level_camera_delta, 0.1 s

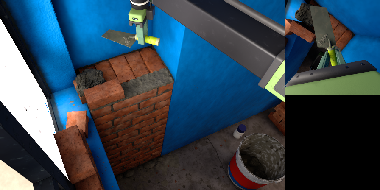R 5 667 700, 7 100 -2, 31 0 95, 27. Camera 944, 0 83 55, 100 -1 0

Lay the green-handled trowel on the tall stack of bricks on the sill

R476500436500511500486
